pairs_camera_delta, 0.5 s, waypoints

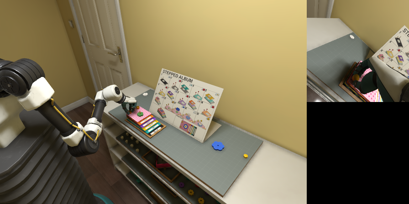R -147 58 1151, 8 83 56, 62 -48 62, 11, tips 12 33 124, 25 59 125, 6 60 125, -10 43 56, -22 42 51. Base. Camera 1558, -8 -83 -56

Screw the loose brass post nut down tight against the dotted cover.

position x=+0 y=-2 z=-1 rotation rx=+0.2 ry=+3.4 rz=+2.3 grip=-11 thumb thumb_x=+7 thumb_y=+13 thumb_z=-4 index index_x=-2 index_y=-8 index_z=-2 middle middle_x=+0 middle_y=-6 middle_z=-2 ring ring_x=+0 ring_y=+0 ring_z=+0 little little_x=+1 little_y=+0 little_z=+0 | base forward=+0 left=+0 turn_left=+0.0
